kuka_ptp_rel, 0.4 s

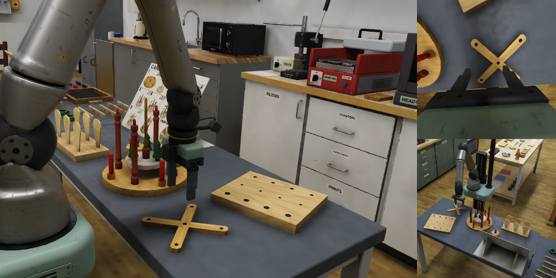R joints 18 20 24 136 -17 26 20, 385 26 89, 0 1 -100, 0 -100 -1, 74. Torso joints 501. Base. Camera -87 -685 494, 58 75 -31, 80 -60 5

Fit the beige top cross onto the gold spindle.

PTP_REL {A1 0.89, A2 4.19, A3 -4.86, A4 1.95, A5 -4.41, A6 -6.26, A7 -1.09}
